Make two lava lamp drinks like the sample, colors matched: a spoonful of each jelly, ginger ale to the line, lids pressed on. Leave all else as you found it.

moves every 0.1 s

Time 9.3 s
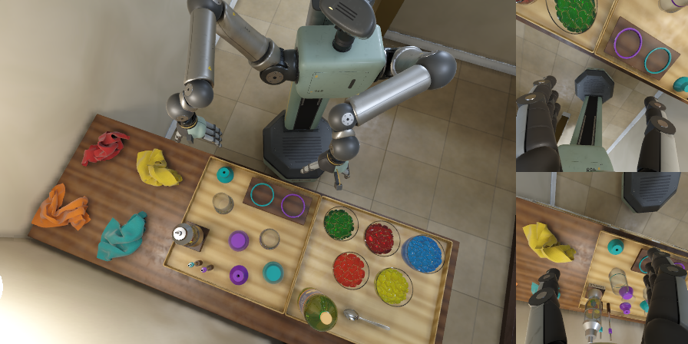C575 R446733344500600500600500502126t500425645i523574647m500574647r477574647e462661418 L557737316500600500400500499126t500576645i523426647m500426647r477426647e618664365

R501499501 L501499501
R501497501 L501497501
R501492501e500494498 L501493502e498494499
R501486502e499487499 L501487502e500487499
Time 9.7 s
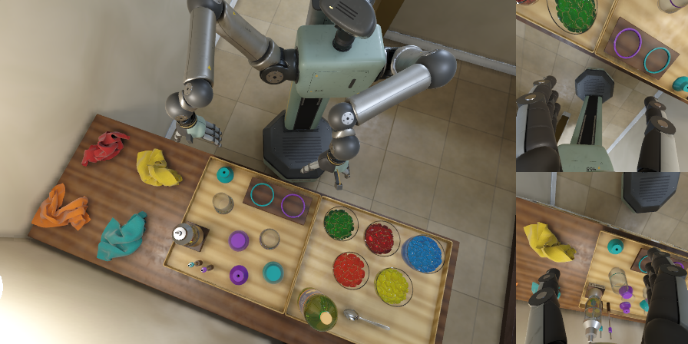C575 R446731344500600500600500502126t500425645i523574647m500574647r477574647e463660418 L557735316500600500400500499126t500576645i523426647m500426647r477426647e618663365

R501480502e499481499 L502480502e499481499
R502475502e501478497 L502475502e497479501
R502472501e503476497 L501472501e495478502
R501474501e503477497 L501475501e495479501
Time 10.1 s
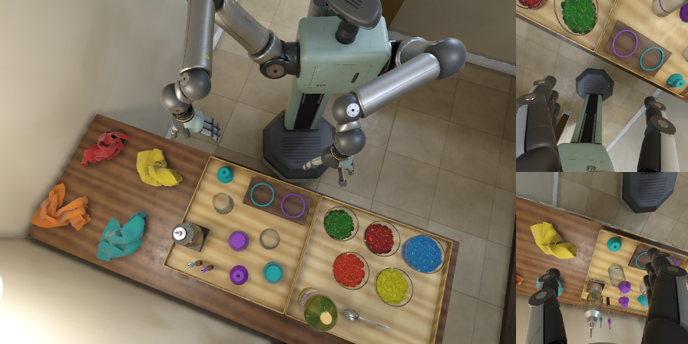C575 R446720344500600500600500502126t500425645i523574647m500574647r477574647e463650418 L557724316500600500400500499126t500576645i523426647m500426647r477426647e617654366

R501477501e501479497 L501478501e497480500
R501481501e499481498 L501481501e499481499
R501480501e499480498 L501480501e499480499
R501478502e500479498 L502478502e498480500
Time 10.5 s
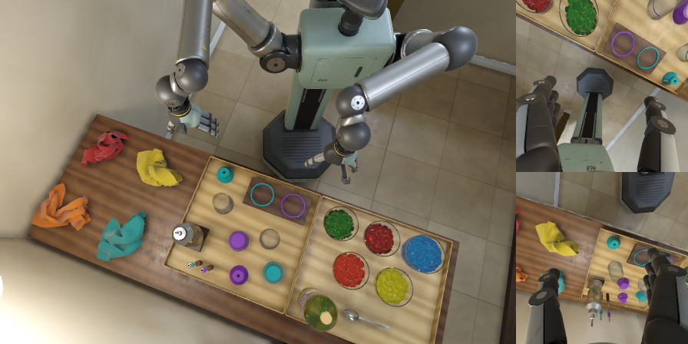C575 R446711344500600500600500502126t500425645i523574647m500574647r477574647e464641418 L557716316500600500400500499126t500576645i523426647m500426647r477426647e617645366

R501477502e500479498 L502477502e498480500
R502478502e499480498 L501478501e498480499
R502479501e499480498 L501480501e498481498
R501479501e500479497 L501479501e498480499
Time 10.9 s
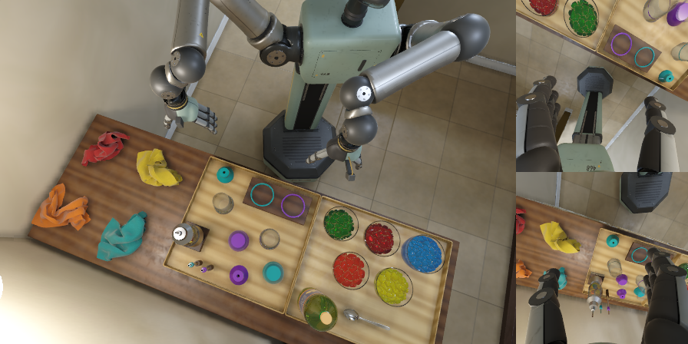C575 R446702344500600500600500502126t500425645i523574647m500574647r477574647e463632418 L557706316500600500400500499126t500576645i523426647m500426647r477426647e617635366

R501478501e500479497 L501478501e498480500
R501480501e499481498 L501480502e499481499
R501484501e496483499 L502485502e500483496
R501490502e496488499 L502490502e501488496
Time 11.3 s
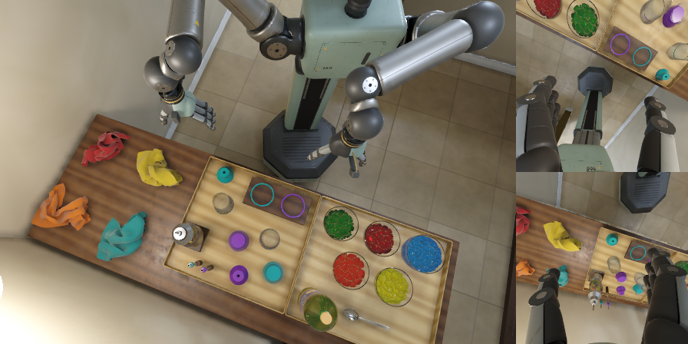C575 R446695344500600500600500502126t500425645i523574647m500574647r477574647e463624418 L557699316500600500400500499126t500576645i523426647m500426647r477426647e618627365

hold
hold
R502498501
hold
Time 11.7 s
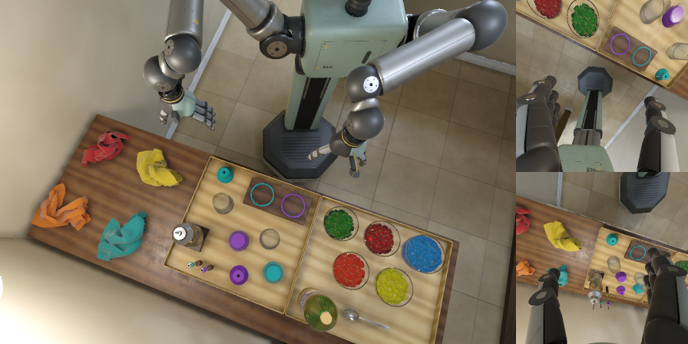C575 R446695344500600500600500502126t500425645i523574647m500574647r477574647e462622418 L557699316500600500400500499126t500576645i523426647m500426647r477426647e618625365

hold
R501498502 B502501498
B509503488
B520506473
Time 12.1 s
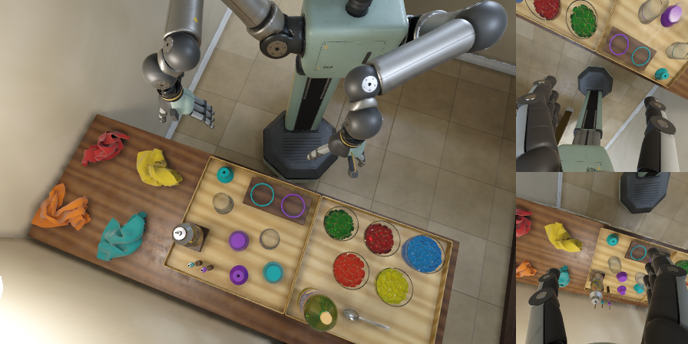C575 R445694345500600500600500500126t500425645i523574647m500574647r477574647e463622418 L556698315500600500400500500126t500576645i523426647m500426647r477426647e618625363

B533509457
B542511446
B548512439
B550512435
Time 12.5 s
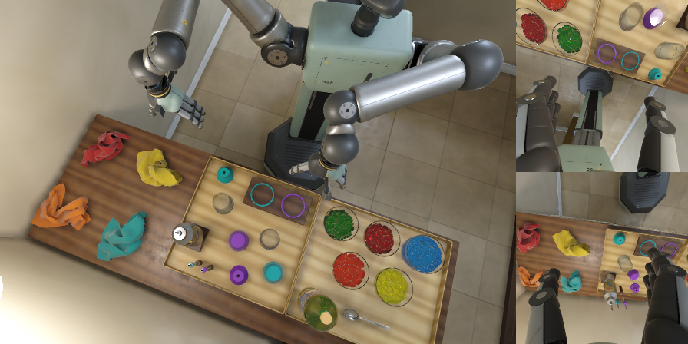C575 R436694348500600501598500483126t500425645i523574647m500574647r477574647e466622418 L540699299500600501402500518126t500576645i523426647m500426647r477426647e610626340

B550512435
B544511441
B538510449
B528507462
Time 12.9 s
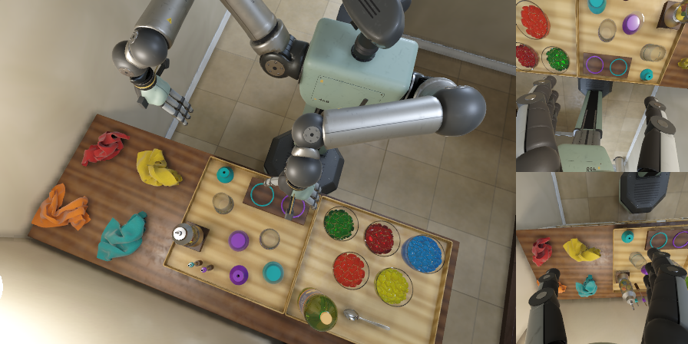C575 R427695355501600500594500466126t500425645i523574647m500574647r477574647e469622418 L521699289500600501406500534126t500576645i523426647m500426647r477426647e597625316

B516504478
hold
hold
hold
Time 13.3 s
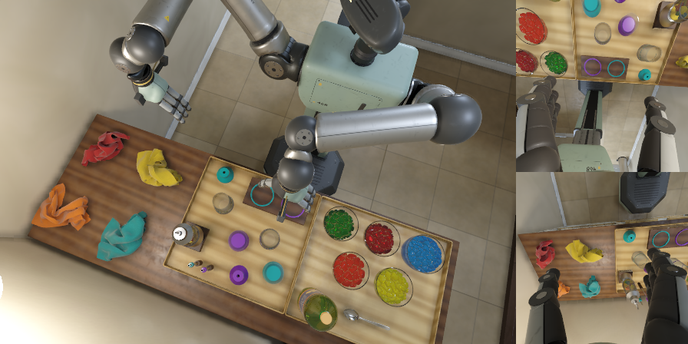C575 R426694356500600500593500464126t500425645i523574647m500574647r477574647e470622419 L519698288500600500407500536126t500576645i523426647m500426647r477426647e594625311

hold
hold
hold
hold
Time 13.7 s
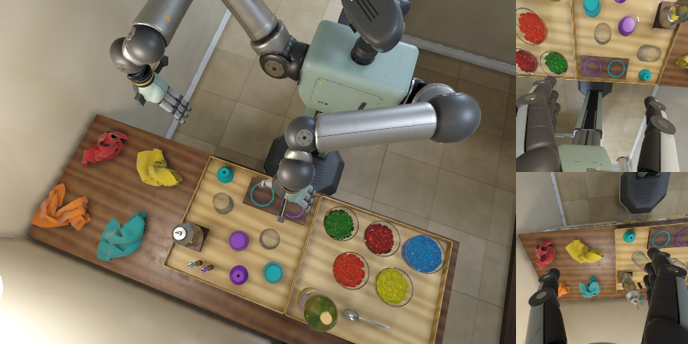C575 R426695356500600500593500464126t500425645i523574647m500574647r477574647e469622418 L519699288500600500407500536126t500576645i523426647m500426647r477426647e593626311

hold
hold
hold
L509503496499493501500e507500495
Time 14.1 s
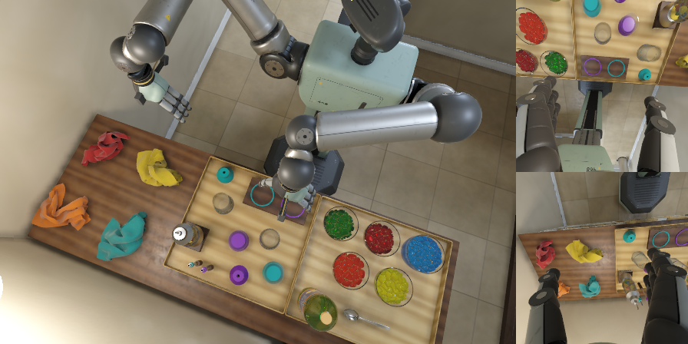C575 R426694356500600500593500464126t500425645i523574647m500574647r477574647e469622418 L519698288500600500406500535126t500576645i523426647m500426647r477426647e594625311

L518508489498485502500e519498490
L531513482498475503500e532498485
L541516477497467503500e540503478
L545518475496462504500e542509473
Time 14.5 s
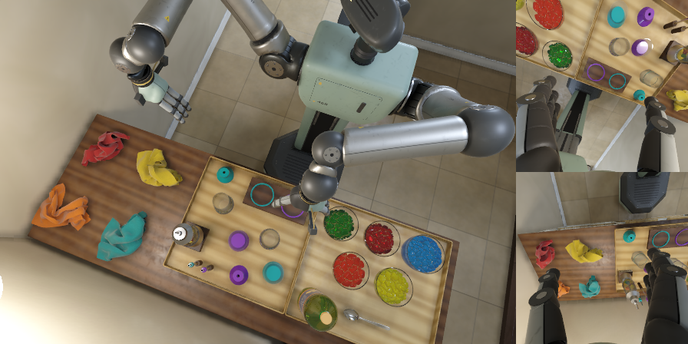C575 R426694356500600500593500464126t500425645i523574647m500574647r477574647e469622418 L530704281497600496400498502126t500576645i523426647m500426647r477426647e607625303

L544519475496461504500e540508479
L544519475496461505500e539507486
L543519476496462505500e539510487
L544519475497462506500e540515485
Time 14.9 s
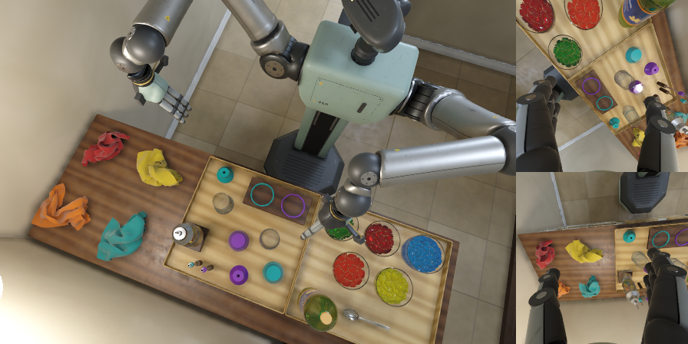C575 R426694356500600500593500464126t500425645i523574647m500574647r477574647e469622418 L548712269494599488416489447126t500576645i523426647m500426647r477426647e626629295

L544519474497462507500e540517486
L545519474497461508500e540519488
L545519475498462508500e539520491
L544519475498463509500e539521493
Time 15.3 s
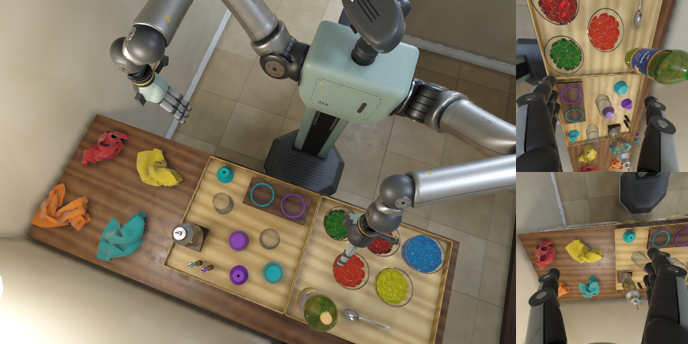C575 R426694356500600500593500464126t500425645i523574647m500574647r477574647e469622418 L569722255491598480466478408126t500576645i523426647m500426647r477426647e644637290

L543519475498463510500e539523495
L544519475498462511500e539524498
L544519475499462511500e538524501
L544520475499463512500
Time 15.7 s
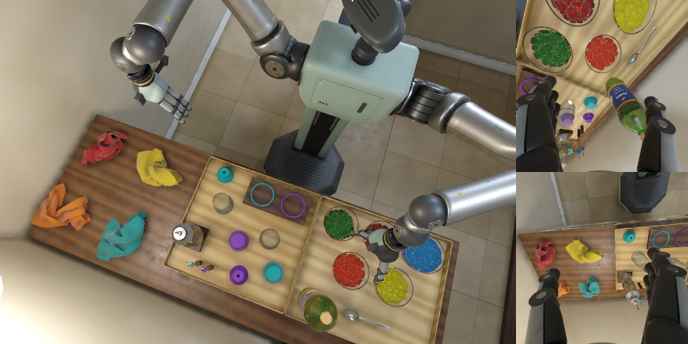C575 R426694356500600500593500464126t500425645i523574647m500574647r477574647e469622418 L587730243488596473524476406126t500576645i523426647m500426647r477426647e661647289

L544520474499463513500
L544519474499463514500
L544519474500464514500
L543519475500465514500
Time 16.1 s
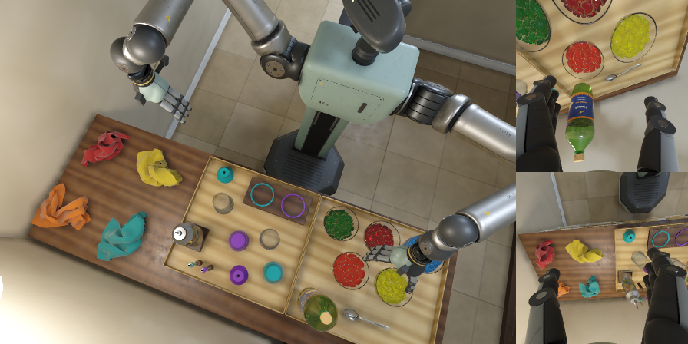C575 R426694356500600500593500464126t500425645i523574647m500574647r477574647e469622418 L603738232485593467568485428126t500576645i523426647m500426647r477426647e677660291

L541519477499466514500
L532514482499473511500
L521508488499482507500
L510503495499491504500
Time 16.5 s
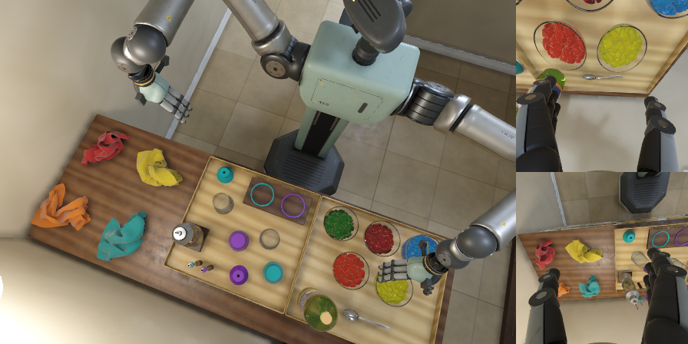C575 R427694356500600500593500464126t500425645i523574647m500574647r477574647e469622418 L617745222485591461593500463126t500576645i523426647m500426647r477426647e686670295

hold
L499499501500500500500
hold
hold
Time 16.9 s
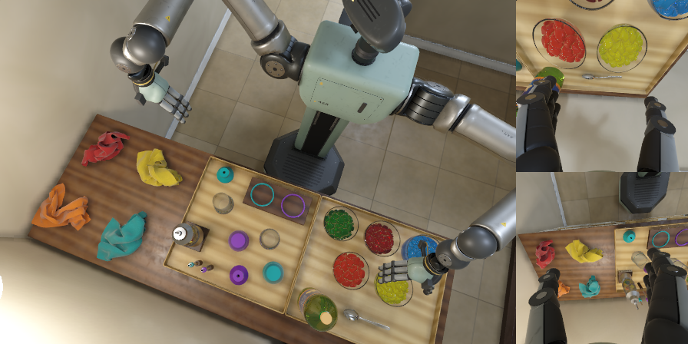C575 R426694356500600500593500464126t500425645i523574647m500574647r477574647e469622418 L617745222485591460593500464126t500576645i523426647m500426647r477426647e687671295

R500500502 L501499501
R499501503499501500500
R498502505498501499500
R496504508498502499500
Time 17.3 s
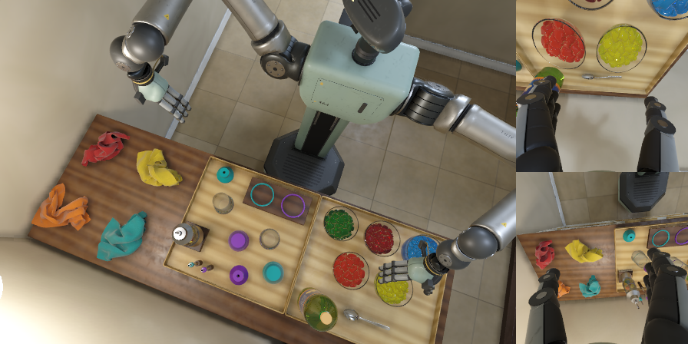C575 R426695357501600499593499463126t500425645i523574647m500574647r477574647e469623420 L617745222485591461593500464126t500576645i523426647m500426647r477426647e687671295

R494506510497503498500
R494508511496503498500
R493510511496504498500
R493514512496504497500
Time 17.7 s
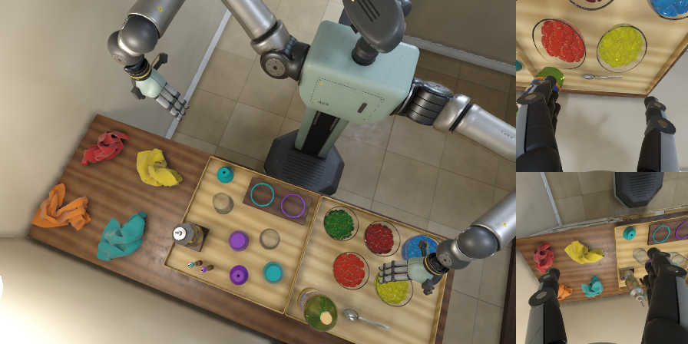C575 R423699361504600493591494458126t500425645i523574647m500574647r477574647e466628426 L617745222485591460593500464126t500576645i523426647m500426647r477426647e687671295

R493517512495504496500e491516518
R494519511494504496500e491518520
R495522510494505495500
R497525507493504495500
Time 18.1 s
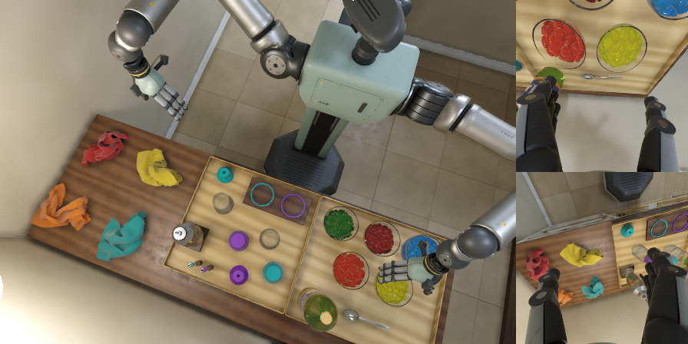C575 R420709365510598484587483454126t500425645i523574647m500574647r477574647e462636435 L617745222485591460593500464126t500576645i523426647m500426647r477426647e687670295

R499528504493504494500
R501531500493503493500
R504532495493502493500e483536514
R508533489492501493500e482540511
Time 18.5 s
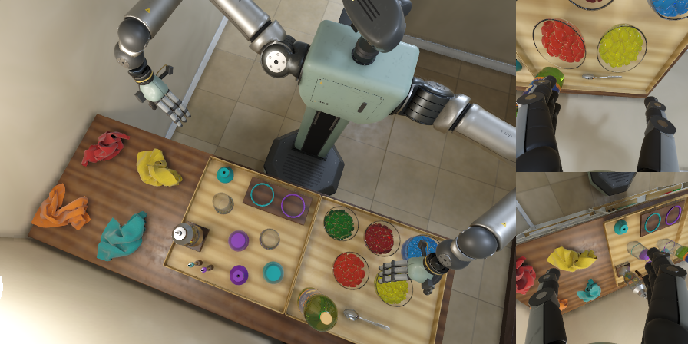C575 R421722363519594472583469453126t500425645i523574647m500574647r477574647e455650442 L617745222485591460593500464126t500576645i523426647m500426647r477426647e687670295

R512534483492501493500e482541507
R517534477493500491500e481541501
R523533471493499489500e479544494
R530531465494497488500e478545488
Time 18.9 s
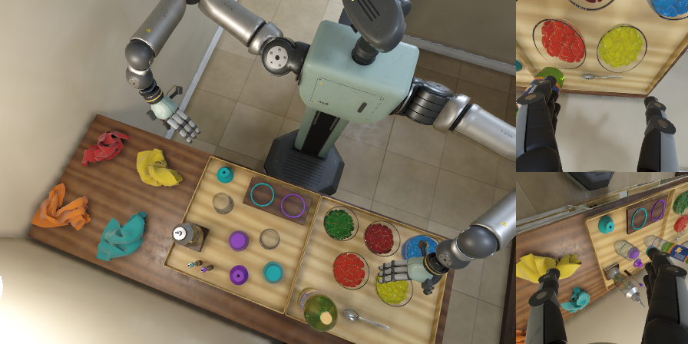C575 R430737351532587462577453458126t500425645i523574647m500574647r477574647e447668444 L617745222485591460593500464126t500576645i523426647m500426647r477426647e687671295

R536527460494495488500e478544480
R541522457495494488500e480538473
R546517455497493488500e480534466
R551513455498491489500e482532458
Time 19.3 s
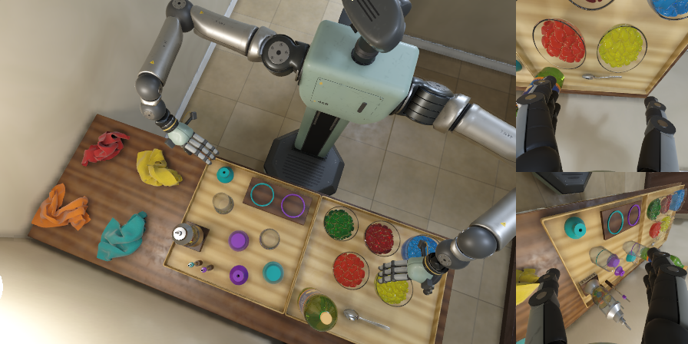C575 R448746331551577462571437469126t500425645i523574647m500574647r477574647e438685433 L617745222485591460593500464126t500576645i523426647m500426647r477426647e687670295

R552507455498490492500
R554503458499489494500e487518452
R554499462501489496500e490509449 Le498500498
R553496466501488499500e493502447
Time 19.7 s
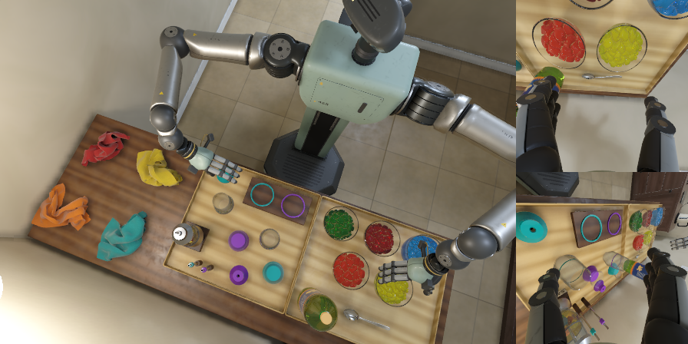C575 R469748314562572471570431480126t500425645i523574647m500574647r477574647e432693413 L617745222485591460593500464126t500576645i523426647m500426647r477426647e687670295

R555493468502487501500e496494442
R551493474503488503500e499486445
R544494480502489505500e504482451
R539494484502489507500e506477453
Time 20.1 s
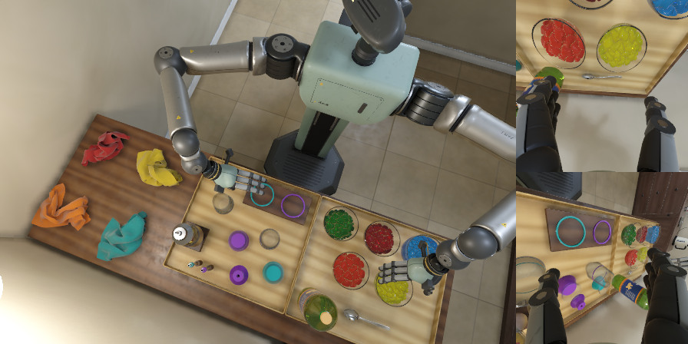C575 R490745302562577486577436491126t500425645i523574647m500574647r477574647e431688390 L617745222485591460593500464126t500576645i523426647m500426647r477426647e687671295

R534494488503490509500e510473454
R528495491503492511500e514469458
R522496493503493512500e516465464
R516496495502494513500e519463468
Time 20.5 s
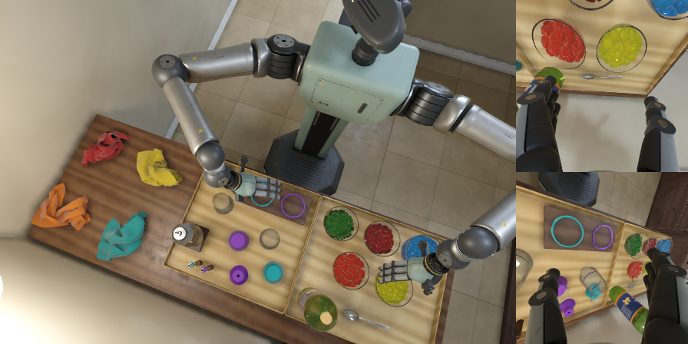C575 R501744298549587497587450498126t500425645i523574647m500574647r477574647e436675373 L617745222485591460593500464126t500576645i523426647m500426647r477426647e687671295

R510496496502496514500e520464473
R505496497501497514500e522464477
R500496498501498514500e522465482
R497494499501499513500e522467486
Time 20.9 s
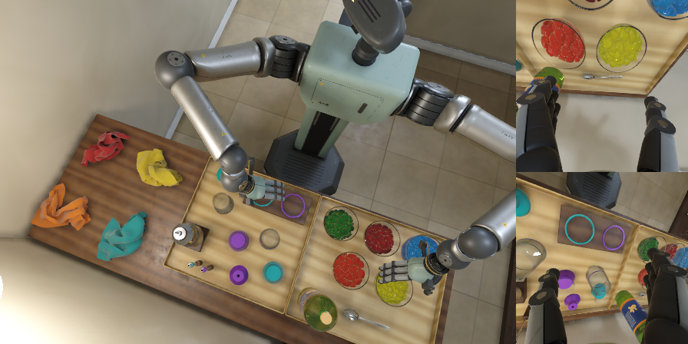C575 R502742296530595501595470500126t500425645i523574647m500574647r477574647e445659363 L617745222485591460593500464126t500576645i523426647m500426647r477426647e687671295

R494494499500500513500e522470488
R492494498500500512500e522472491
R491494499500500511500e522474492
R490493499500501510500e520477495
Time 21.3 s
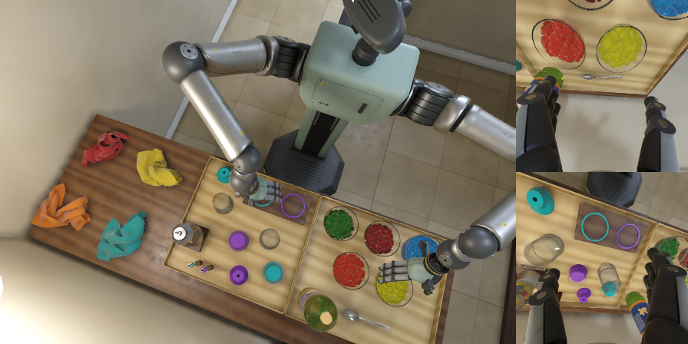C575 R498740295513599501599487500126t500425645i523574647m500574647r477574647e454647359 L618745222485591461593500464126t500576645i523426647m500426647r477426647e687671295

R490493500499501509500e517481496
R491494500499501508500e515485497
R492495500499501506500e513488497
R493495500500501505500e510491498
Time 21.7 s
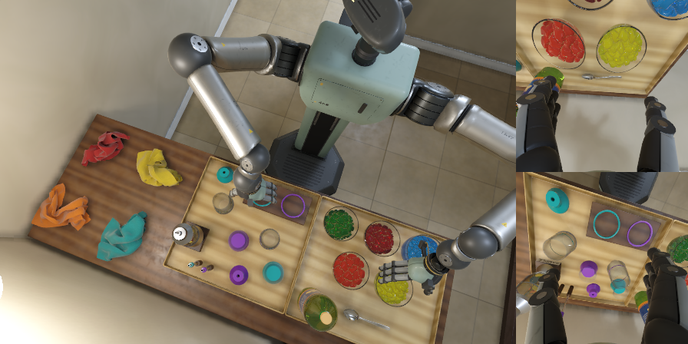C575 R494738294502600500600498498126t500425645i523574647m500574647r477574647e460640359 L618745222485591460593500464126t500576645i523426647m500426647r477426647e687671295

R495496501500501503500e507494498
hold
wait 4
R499499502
hold
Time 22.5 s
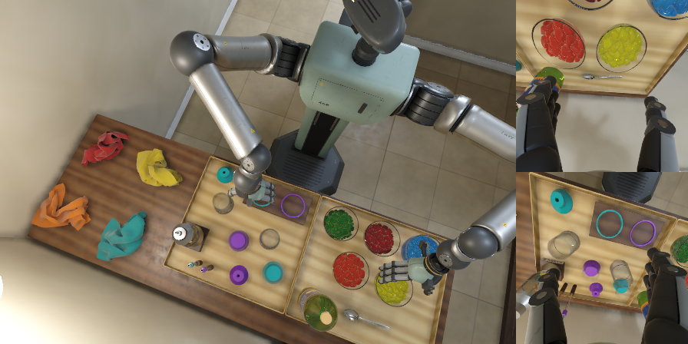C575 R493737294500600500600500498126t500425645i523574647m500574647r477574647e462638359 L618745222484591460593500464126t500576645i523426647m500426647r477426647e687671295

hold
R496506494499499501500e499508491
R492514484499498501500t500504500i500496500m500496500r500496500e496519481
R487525472500496500500t500507500i500493500m500493500r500493500e496530471
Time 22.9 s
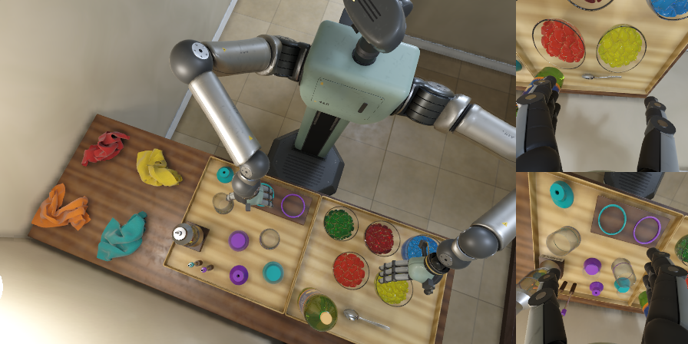C575 R491741290500600500600500500126t500427645i523571647m500571647r477571647e460642356 L618745222484590460593500464126t500576645i523426647m500426647r477426647e687671295

R483534461500495500500t500510500i500490500m500490500r500490500e503534465
R480539456500494500500t500510500i500490500m500490500r500490500e507538463
R481538456499494500500t500509500i500491500m500491500r500491500e511536464
R481537457498494501500t500507500i500496500m500496500r500496500e514538465
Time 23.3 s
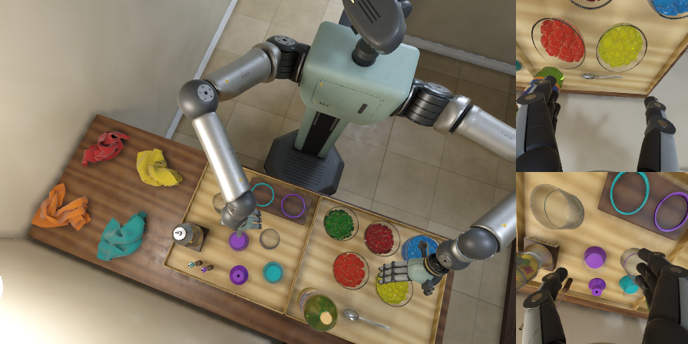C575 R482758270500600501600500509103t500438646i523559647m500559647r477559647e462657341 L617745222485591460593500464126t500576645i523426647m500426647r477426647e687671295

R482536459498494501500t500504499i500497499m500497499r500497499e519538466
R486528469499495500500t500505501i500495500m500495500r500495500e518533473
R490518479499497500500t500496500i500500499m500500499r500500499e513525482
R495508490t500499499i500501500m500501500r500501500e508514490
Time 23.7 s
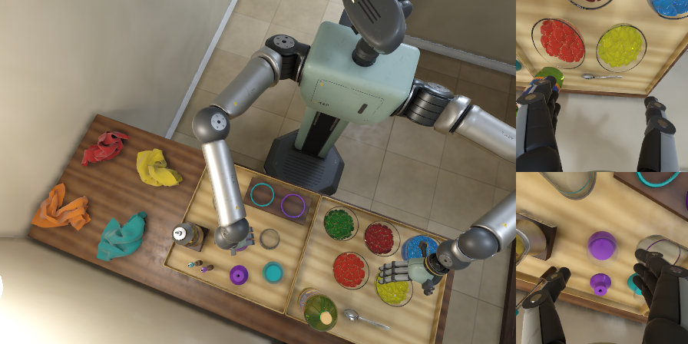C575 R477769258500600500599500514099t500440646i523557646m500557646r477557646e469670329 L618745222484591460593500464126t500576645i523426647m500426647r477426647e687671295

R498501498t500504500i500498500m500498500r500498500e504505496
Rt500502499i500500501m500500501r500500501
Ri500500501m500500501r500500501
R500500502t500501500i500499500m500499500r500499500
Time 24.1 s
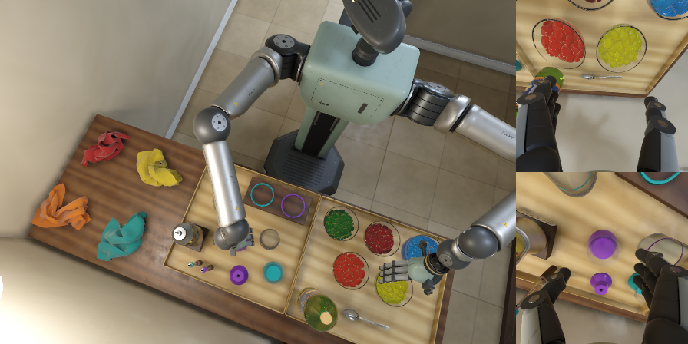C575 R477769258500600500599500515098t500442645i523557647m500557647r477557647e469671329 L618745222484591460593500464126t500576645i523426647m500426647r477426647e687671295

R500506501t500502500i500499500m500499500r500499500
R500512502t500507501i500496500m500496500r500496500
R500522502t500501500i500499500m500499500r500499500
R500530502t500504500i500498500m500498500r500498500
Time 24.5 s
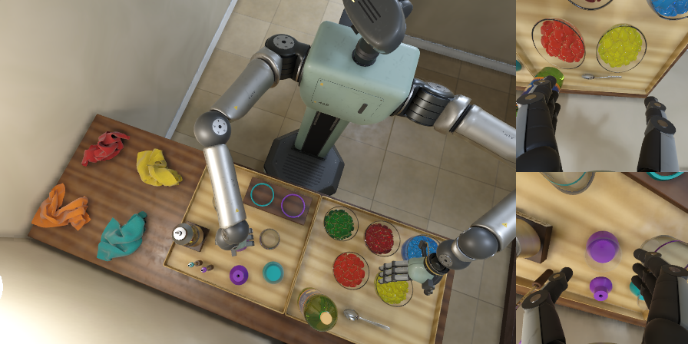C575 R477776258500600500599500515092t500445646i523554647m500554647r477554647e469675328 L618745222484591461593500464126t500576645i523426647m500426647r477426647e687671295

R501533501t500498499i500501499m500501499r500501499
R501531501
R500526502i500501500m500501500r500501500e501524496
R499519502t500499500
